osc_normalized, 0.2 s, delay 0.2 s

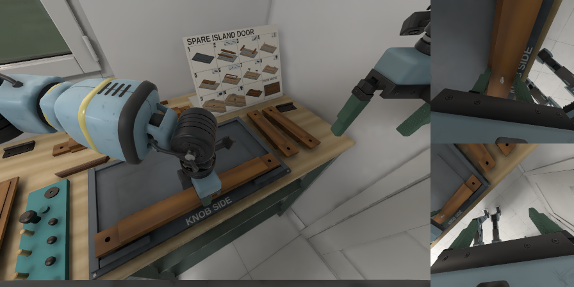R 415 -277 250, 0 0 -100, 0 -100 0, 110. L 391 35 44, -1 1 -100, -89 -46 1, 48. Base. Head 0 49. Camera 207 0 444, 66 0 -75, 0 -100 0

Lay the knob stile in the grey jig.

[0.000, 0.000, 0.000, 0.000, 0.000, 0.000, -1.00, -0.006, -0.003, -0.015, 0.000, 0.000, 0.000, 0.32, 0.000, 0.000, 0.000, 0.000, 0.000]
